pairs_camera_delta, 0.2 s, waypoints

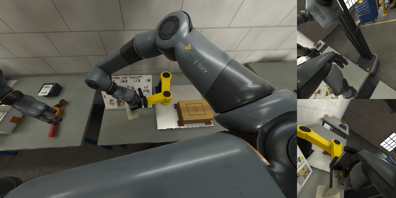R -94 10 577, 12 49 86, 97 12 -21, 25, tips 16 26 124, 25 68 125, 6 67 125, -13 40 66. L -488 98 491, 2 54 84, -95 -25 18, 77, tips 17 0 124, 28 -93 125, 6 -93 125, -13 -41 66. Base. Head -13 58. Camera 822, 0 -53 -85

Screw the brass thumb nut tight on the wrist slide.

R: position x=+0 y=+1 z=+0 rotation rx=+1.0 ry=+3.5 rz=+6.6 grip=-3 thumb thumb_x=+0 thumb_y=+1 thumb_z=+0 index index_x=+0 index_y=+0 index_z=+0 middle middle_x=+0 middle_y=-1 middle_z=+0 ring ring_x=+0 ring_y=+0 ring_z=+0 | L: position x=+0 y=+0 z=+0 grip=-1 thumb thumb_x=+0 thumb_y=+0 thumb_z=+0 index index_x=+0 index_y=-1 index_z=+0 middle middle_x=+0 middle_y=+0 middle_z=+0 ring ring_x=+0 ring_y=+0 ring_z=-1 | base forward=+0 left=+0 turn_left=+0.0
